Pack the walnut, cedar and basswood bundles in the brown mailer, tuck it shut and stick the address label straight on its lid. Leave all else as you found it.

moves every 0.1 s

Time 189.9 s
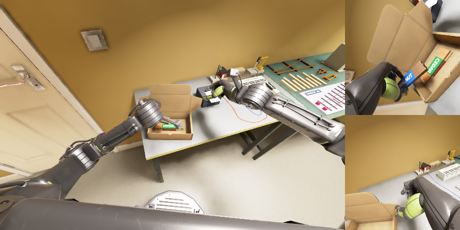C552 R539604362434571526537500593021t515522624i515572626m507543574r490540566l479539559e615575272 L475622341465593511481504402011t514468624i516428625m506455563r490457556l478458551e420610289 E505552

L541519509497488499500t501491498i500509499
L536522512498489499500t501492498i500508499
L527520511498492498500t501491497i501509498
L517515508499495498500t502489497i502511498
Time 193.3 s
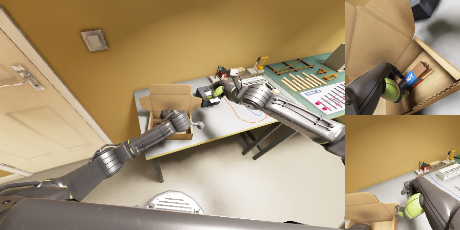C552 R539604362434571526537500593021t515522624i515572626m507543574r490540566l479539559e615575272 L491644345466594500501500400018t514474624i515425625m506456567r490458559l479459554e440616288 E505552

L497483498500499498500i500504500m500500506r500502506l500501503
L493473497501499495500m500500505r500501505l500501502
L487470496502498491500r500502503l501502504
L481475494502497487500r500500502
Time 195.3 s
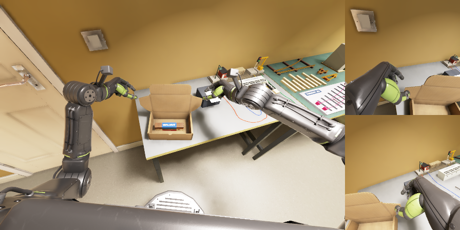C552 R539604362434571526537500593021t515522624i515572626m507543574r490540566l479539559e615575272 L455602361565573521531501405020t515478624i515428625m506456574r490460566l479461560e416619273 E505552

L499510507501498494500
L500504502500499498500
hold
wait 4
L501499499
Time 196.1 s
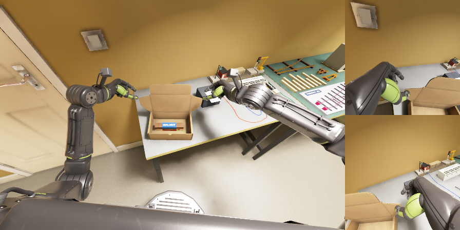C552 R539604362434571526537500593021t515522624i515572626m507543574r490540566l479539559e615575272 L455604362567571522532500405020t515478624i515428625m506456574r490460566l479461560e418620272 E505552

hold
hold
hold
R495504499t500504500i500493499 L505504499t500495500i500504500
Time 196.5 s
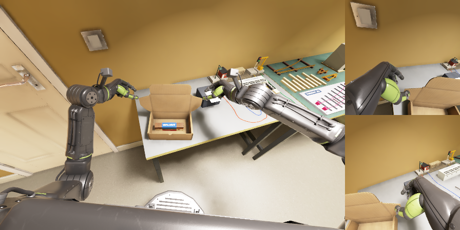C552 R539604362434571526537500593021t515522624i515572626m507543574r490540566l479539559e615575272 L455604363567571523532500405020t515477624i515428625m506456574r490460566l479461560e418620272 E505552

R490509498 L511508499
R488511498t500504500i500494500 L513510499i500504500
R488510499t500504500i500496500 L512510499t500496500i500505500
R489509499i500496500 L510510499t500496500
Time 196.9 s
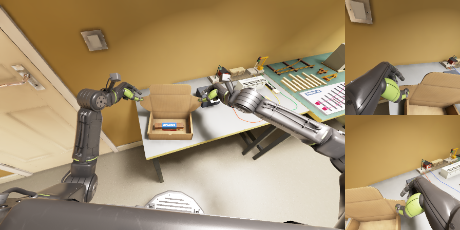C552 R534609362434571526537500593012t515527624i515565625m507543574r490540566l479539559e612579274 L461609362567571522532500405012t515472624i515433625m506456574r490460566l479461560e421622270 E505552

R491508499t499504500i500495500 L509508498t500496500i500505500
R494504499t499504500i500495500 L505504498t500496500i500505500
Rt500504500i501495500 Lt500496500i500505500
Rt500504500i501495500 L500499499t500496500i500505500
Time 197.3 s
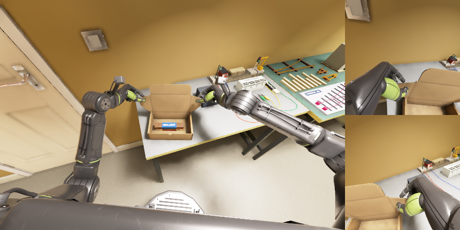C552 R532611362435571526537500593005t515531624i516559625m507543574r490540566l479539559e611581275 L463611362567571522532500405004t515467624i515439625m506456574r490460566l479461560e423623269 E505552

Rt500504500i500495500 Lt500496500i501505500
Rt500504500i500495500 Lt500496500i501505500
Rt500504500i500495500 Lt500496500i501505500
Rt500504500i501495500 Lt500496500i500505500
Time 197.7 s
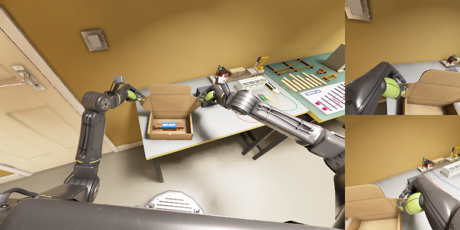C552 R532611362435571526537500593000t515536624i516554626m507543574r490540566l479539559e611581275 L463611362567571522532500405000t515462624i516445626m506456574r490460566l479461560e423623269 E505552

Rt500504500 Lt500496500i500505500
Rt500505500i500498499 Li500503500
R499500498t500506498i501492497 Lt501489496i502513495m500500499r500500498l500500499
R499500497500503500500t502517493i503481492m500500498r500500498l500501498 L500499498500497500500t503478490i505523489m500500497r500500497l501500497
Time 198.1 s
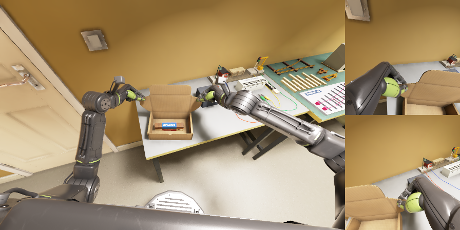C552 R532611362435571526537500593000t515537625i517550625m507543574r490540566l479539559e611581275 L463611362567571523532500405000t515461625i516448626m506456574r490460566l479461559e423623269 E505552

R499500496500507500500t504528487i506472486m500500497r500500497l501500497 L501499497500493500500t504470485i506530483
R498499495500511500500t504532484i505472484m500500497 L501499495500489500500i506528484m500500497r500500497
R498498494500515500500i505471483m500500497r500500497l501501498 L501499493500485500500t505471486i506529484m500500497r500500497l501500497
R499499494500517500500t505531485m500500497r500500497l500500498 L501499493501483499500m500500497e513505492
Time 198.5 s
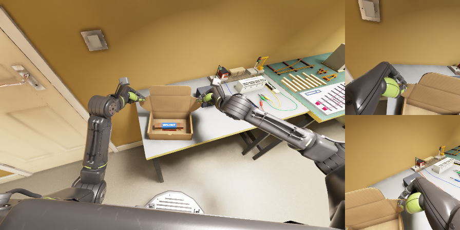C552 R531611360441571538554500584000t514539623i517550625m507543570r490540562l479540556e608586275 L463611361561571535549500413000t513459624i517448625m506456570r490460562l479461556e428625266 E505552

R498499494500517501500t506530486i506470483m500500497l500500498 L502499493501483499500m500500497r500500497e506503494
R497499494500518501500m500500497r500500497l500500498e484511509 L502498493500482500500m500500497r500500497l500500498e505502497
R496498494501518500500 L503498493500482499500e506501499
R496499493501517500500t507529486m500500497r500501497l500501498 L503499493501483499500t507472486m500500497r500499497l500499498e506501500
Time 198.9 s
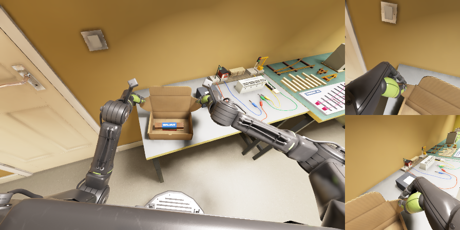C552 R531611358452570553574500567000t512540623i517550625m507544567r491540559l479540554e601591279 L464611359551570550571500429000t512458623i517448625m506456566r490460559l479461553e431626264 E505552

R495500493501517501500 L504499493501483499500e507501501
R494499492501517501500 L506499492501483499500e509500503
R492499491501516501500t509529486m500501498r499501499l500501499 L508499491502484499500t508473487i506530483m500499498r499499499l500499499e509500504
R488500491501513501500 L511500491502488499500e509500504
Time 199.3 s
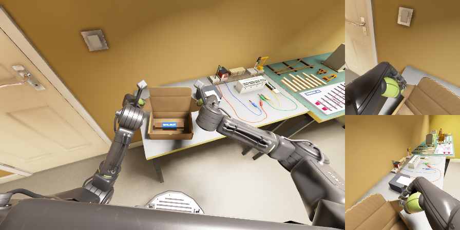C552 R530611355465569564588500547000t512541623i517551626m507544564r490541557l479541552e592596283 L465611356537568563586500449000t512457623i517447626m506456564r490459557l479459552e434627264 E505552

R485500491502509501500 L514500491502492498500e507500502
R483501491504504501500t508527487m500501499r500501499l500501499 L516500490503496498500t508475488r500499499l500499499e501500501
R482502491504501502500 L518501490504499498500e495499501
R482502491504499503500 L517502491504501498500e490499501
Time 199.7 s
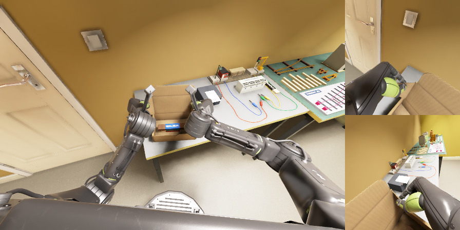C552 R525612353470564570592500540000t519539624i517552626m507545563r490542556l478542551e584600285 L470611352534564569590501455000t514457623i516446626m506455563r490458556l478458551e434627264 E505552

R483502491504498502500 L516503492504502497500e489498502
R487502493t501530485r500501499 L511503495e493499502
R492500497501497501500 Le498499501
Lt502471485r500499500
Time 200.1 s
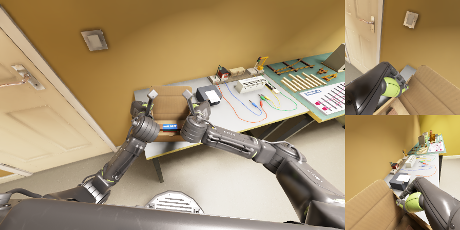C552 R522612351469562573592499539000t519539624i517552626m507545563r490543556l478542551e582602284 L472612351535561571590500456000t519460624i516447626m506455563r490458556l478458551e431626265 E505552

hold
R494500498t499528487i506470485 L505501498t500473487i506529485
R494503492t498524489i505474487 L505502492500501500500t499477490i505526488
R495507485500496501500t498521491i505476489 L506505484t499480491i505523489
R496511480501496501500t497520492i504478491e504512484 L506509479501501499500t499482492i504522490
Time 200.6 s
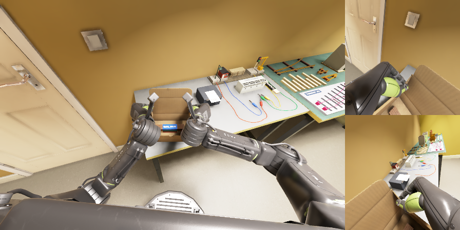C552 R522613348469561573592499540000t519538624i517551626m507545563r490543555l478542551e583603282 L473613348534561572590501457000t518460625i516446626m506455563r490457556l478458551e431627262 E505552

R496515478501496502500t497519492i504480491e502519478 L505513478501502498500t499483493i504521491
R495519478501497502500t497518493i503481492e501522474 L505516478502502498500t498483493i503519492
R496521480502498502500i503483493e500521471 L504519479502502498500i503518493
R496523482503498502500t498518493i503483493e501520468 L503522482503502498500t498483494
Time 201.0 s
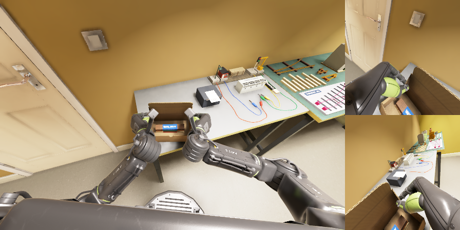C552 R522619340467557575591500541000t517536625i518551626m507545563r490543555l478542551e584611272 L473619339534557574591500458000t520462625i521446626m506455563r490457556l478458551e427628252 E505552

R497526484504497503500i502484493e503518467 L504523485505503497500t495483494
R497529487505497503500t498517493 L504525488506504497500t494483494i496517493
R498529490506497503500 L503526490506504497500
R498526492506496503500t498517494i503484494 L503525492505503497500t497483493
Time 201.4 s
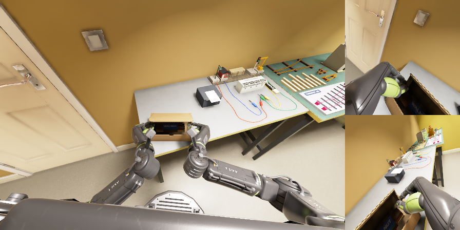C552 R522629335464549579591500542000t516536625i517551625m507545563r490543555l478542551e585617261 L473628334538548579590500456000t516462625i516447626m506455563r490457556l478458551e420627241 E505552

R499522494505496503500i503485494 L502522493504503498500t501483494i503516494e487495489
R499514497e502503488 L502514496502503499500
Re500502494 Lt501484494
Ri502488495 L501502500499501500500
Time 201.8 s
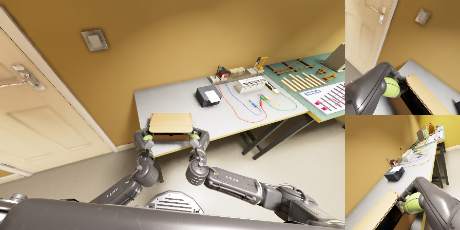C552 R522635333461543581590500544000t515534625i517549625m507545563r490543555l478542551e587618256 L473633332541543580589500454000t516461625i516446626m506455563r490457556l478458551e416626238 E505552

hold
R497501500t500514496i502491497 L501501501t500488496i502513495
R497495501497499499500t500504499i501496499 L501495502498501501500t500496499i501504499
R498488502496499498500t500498500i500499500 L501488503496501502500t500501500i500499500
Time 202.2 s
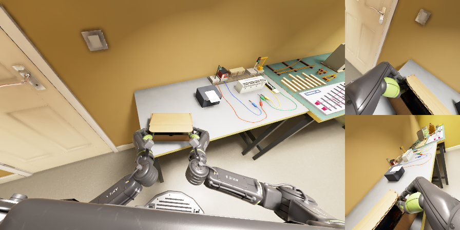C552 R522634333461544581590500543000t516535625i517552626m507545563r490543555l478542551e586618256 L473632332541544580589500454000t516462625i516446626m506455563r490457556l478458551e416626238 E505552

R499483505494497496500t500495500i499501500 L500483506493501503500t500503500i500497500
R499480507492496495500t499494500i499503501 L500480508492502504500t500505500i499496500
R499480508492496496500t499484499i498520500m500499505r500498504l501498503e500492518 L500480510492503504500t500516499i499484498m500502503r500501502l500502504e506502522
R499482509493496496500t499487499i498523499m500498507r500499503l500499503 L499482510493503504500t499525499i499471496m500503505r500502506l500501503e505501523
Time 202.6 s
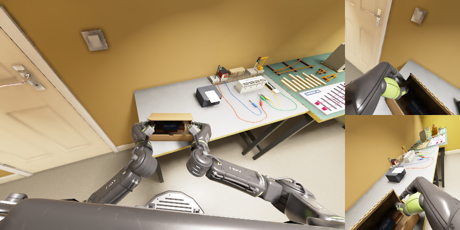C552 R522626335461554575589500546008t515528625i516556627m507545564r490543556l478542551e586616261 L473625335540554574588500452005t516468625i515439627m506456563r490458556l478459551e419627245 E505552

R500486509495496497500t500496499i498525497m500497505r500498507l501498506 L498486509495504503500t499528500i500464495m500500506r500501505l501502506e502499519
R501489507497496498500t500503500i499509498m500501504r500499504l500499503 L498489507496504502500t499520500i500476499m500500506r500501503l500500504e498498514
R503492504498496498500t500505500i500497500m500500505 L497492504498503502500i500493501m500499506r500500502
R503494501499497499500i501491501r500500502l500499503 L498494501499503501500i500503502m500500505r500500502l500500502
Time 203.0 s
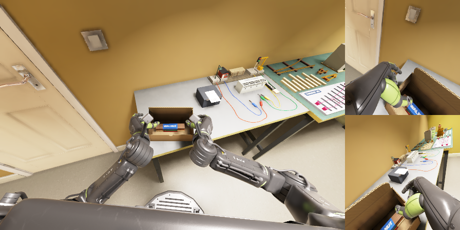C552 R522622338459560569586500551021t515524625i514575624m507544571r490541562l478540556e588613266 L472620337542560568585500448048t515495625i515406624m506457571r490459562l478460557e419626251 E505552

R502496495 L498496495r500500502
R502496488t500501500r500500502 L497497489i500502501r500500502
R505495478501499498500r500500502 L492503483498502499500r500500502l500500501
R509493472503497496500 L486508481495504497500r500500502
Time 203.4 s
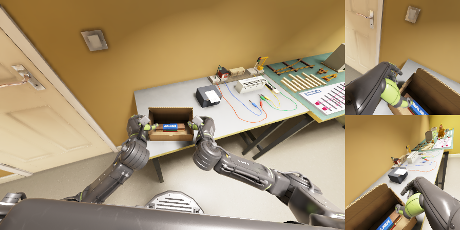C552 R524620333458560568585499553016t515525625i515569625m507543573r490541564l478539559e590613263 L470620333544561566584499445047t515496625i515410625m506457574r490459564l478460558e415626247 E505552

R513492478505494493500r500500502e525490488 L479518492491507495500
R514492489507491490500 L474526505489509493500r500501501l501501501
R507490497508490489500 L472529514488510493500e454472501
R498489498508489489500 L473529517487510493500e457470507
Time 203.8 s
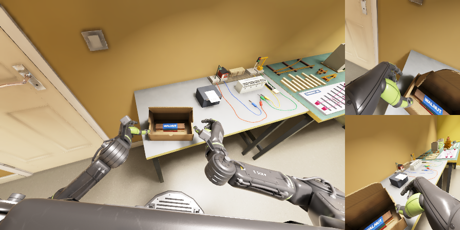C552 R529616328458560569577482562016t515525625i515569625m507543573r490541566l478539559e600608259 L460631334557565550576482437047t515496625i515410625m506457574r490460566l479461560e398617245 E505552

R488485498508489488500 L474526518487510492500
R480483497507489488500 L477524518487510492500
R472481495506489489500 L480520519487510493500
R467479495506488489500e481502524 L482517520487510494500
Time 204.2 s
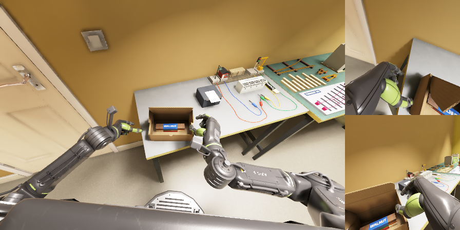C552 R520610326458560568560463571016t515525625i515569625m507543574r490541566l478539559e599607264 L451641342570565528563461432047t515496625i515410625m506457574r490460566l479461560e385605251 E505552

R463478495506488488500e476501528 L487511520487510494500
R461478496506488488500e472500529 L492505521487510494500
R460479497506488489500e470497529 L500494522487510494500
R460480499506488489500e471494529 L509484521486510495500
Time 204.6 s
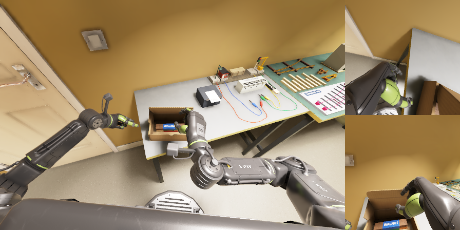C552 R503601325457563565539448576016t515525625i515569625m507543574r490541566l478539559e587606276 L447643350579561504548443433047t515496625i515410625m506457574r490460566l479461560e384599264 E505552

R462480502506488489500e473490528 L519475521487510495500
R465482506505488489500e477486527 L527470520487511495500
R469485511505487489500e484482524 L531472517487511496500
R474488515506488489500e491480521 L532476515487511496500
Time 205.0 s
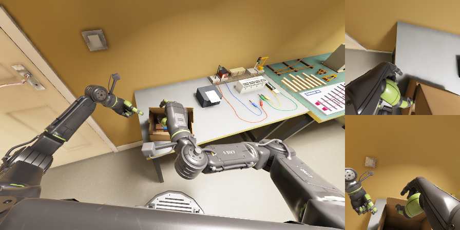C552 R487593329457566562514437577016t515525625i515569625m507543574r490541566l478539559e577601288 L458632358582554480533427440047t515496625i515410625m506457574r490460566l479461560e394598283 E505552

R483492516505491492500e498482515 L531484513487510495500
R491495513503494495500 L529492512488510495500
R498497507502497497500 L525499510488510495500
L522504507488509494500
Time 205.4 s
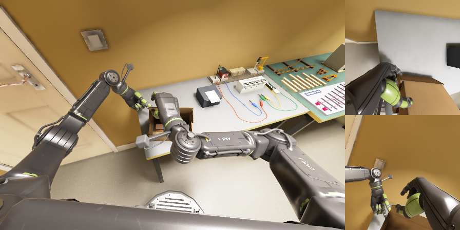C552 R482591334457567561501433574016t515525625i515569625m507543574r490541566l478539559e576595292 L470628363581541457518414452047t515496625i515410625m506457574r490460566l479461560e409594299 E505552

R501499499 L517506505490507495500
L511505503494505497500
L505503501497502499500
hold
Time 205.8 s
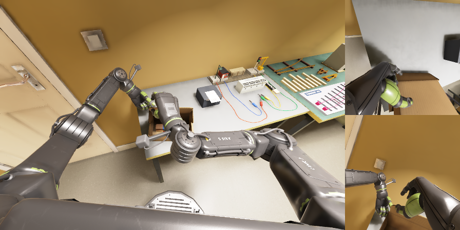C552 R482591334457567561501433574016t515525625i515569625m507543574r490541566l478539559e576595292 L475630364579531447509409460047t515496625i515410625m506457574r490460566l479461560e419592305 E505552

hold
hold
R501502499503500500500t500505500i500496500 L502500494
R501505498506500501500 L504501489500501500500
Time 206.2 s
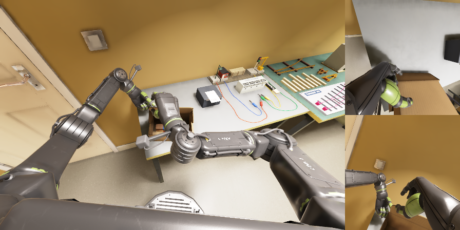C552 R482592335457566562501431573015t515526625i515568625m507543574r490541566l478539559e577595292 L475630364579531447509409460047t515496625i515410625m506457574r490460566l479461560e418592305 E505552

R500509498507500501500t500505500i500495500 L505501487
R500511499508500500500t500505500i500495500 L505500488501501500500
R500512502t500505500i500495500 L503500492
R500512505502500500500t500505500i501495500
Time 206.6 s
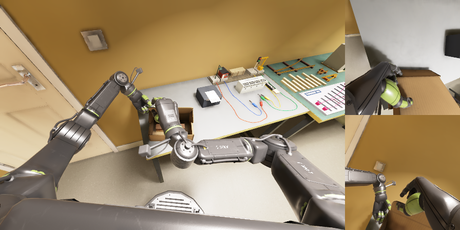C552 R481596335457559568500425566005t515533625i515562625m507543574r490541566l478539559e578599289 L476631359578531446509409460047t515496625i515410625m506457574r490460566l479461560e416595302 E505552

R501511506t500505500i501495500e502501499 L501499499
R501510505t500505500i501495500e502500500
R501505503t499505500i500495500e501500500
Rt499505500i500495500
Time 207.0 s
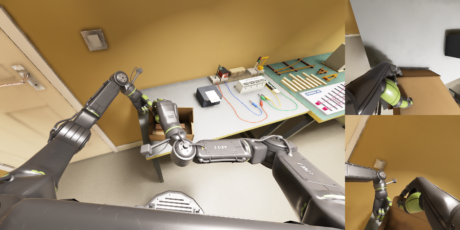C552 R481600338457559568500424565000t515538625i516556626m507543574r490541566l478539559e578599288 L476631359578531446509409460047t515496625i515410625m506457574r490460566l479461560e416595302 E505552

Rt500505500i500495500
Rt501506498i501494498
Rt502516493i503484493m500500498r500500497l501501499
Rt503526488i505475487m500500497l501500497
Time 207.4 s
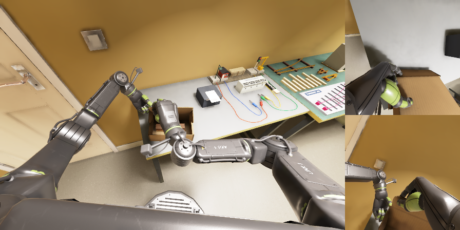C552 R481601338457559568500424565000t515540625i516554626m507543573r490541566l479539559e578599289 L476631359578531446509409460047t515496625i515410625m506457574r490460566l479461560e416595302 E505552

Rt503528486i505474485m500500497
Ri506473486m500500497r500500497l501500497
Rm500500497
Ri505473486m500500497r500500497l500501498 L501499499
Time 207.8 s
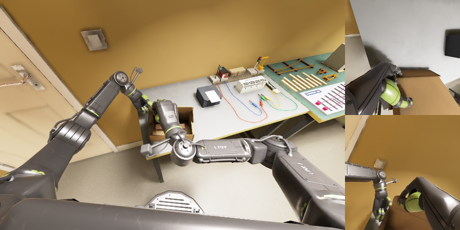C552 R481601338457559568500424566000t516542624i516554625m507543569r490540562l479539555e578599288 L476631359578531446509409460047t515496625i515410625m506457574r490460566l479461560e416595302 E505552

Rt503526488m500500497r500500497l500500498
hold
Rm500500497r499500497l500501498
hold
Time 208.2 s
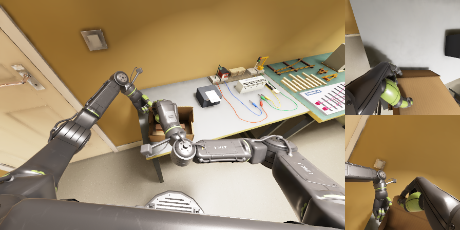C552 R481601338457559568500424566000t516542624i517554625m507543566r490540559l479540553e578599288 L476631359578531446509409460047t515496625i515410625m506457574r490460566l479461560e416595302 E505552

R501500498502500500500 L501499498
R501501497505500501500t502526488m500501498r500501499l500501499 L501499497499501501500
R501503495509501501500 L501499497
R501505493513501500500 L501498497499500500500
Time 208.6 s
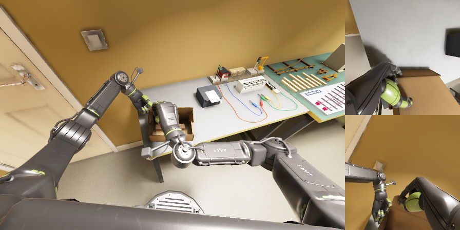C552 R481601337457554573501420560000t516543624i517554625m507544564r490541557l478541552e578601287 L477631359578531445509409460047t515496625i515410625m506457574r490460566l479461560e416595302 E505552

R501506492516500500500m500501499r500501499e500507493 L501498497499500500500
R501507492518500500500e500506494 L500499498
R501508492518500500500e498507494
R501509493517500500500t502524488r500501499e497507494 Li500501500
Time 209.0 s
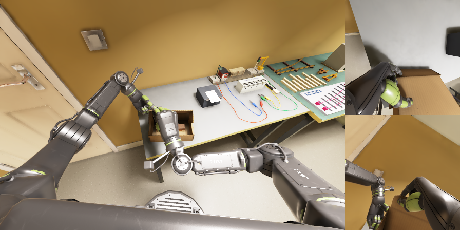C552 R481603334457534584501407538000t516543624i516555626m507545563r490542557l478541551e578604284 L476631358578531445509408461047t515496625i515410625m506457574r490460566l479461560e416595302 E505552

R501511494517500500500e495506496
R500512494518500500500e492505498
R500513495517500500500
R500514497515501500500
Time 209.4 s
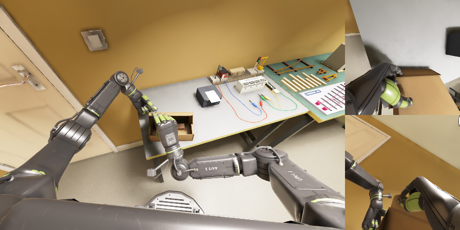C552 R481607332457512589500401513000t516544623i516556626m507545563r490543556l478541551e575607283 L476631359578531445509408461048t515496625i516410625m506457574r490460566l479461560e416595303 E505552

R501517499512501500500 L501499498i499502500
R501520501509500500500t501522490
R501521504505500500500 Li498504500
R501520507
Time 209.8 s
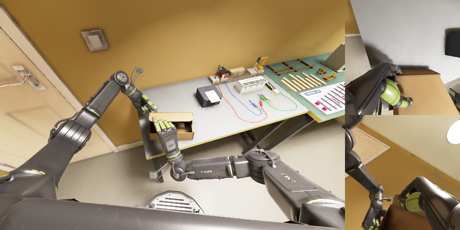C552 R481613331456498590501400498000t516545623i516556626m507545563r490543556l478541551e571610282 L476630360578532446509409460049t515496625i517407625m506457574r490460566l479461560e416595303 E505552

R501515508 Li497507500
R501508506
Li497508501
Rt503525488i505472485 Li497508501
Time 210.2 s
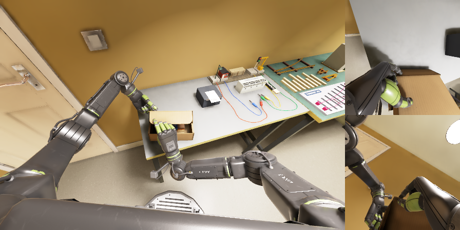C552 R481617332456498590501400498000t515542624i517554625m507545563r490543556l478541551e570611281 L476631359578531446509409460048t515496625i516408625m506457574r490460566l479461560e416595302 E505552

hold
R501504502t501513495i502485494 L500500496499500500500
R500508501498500499500t500501500i500501500 L499501496500499500500i497508500
R500510502496500499500t500498500i500502500 Li498508500
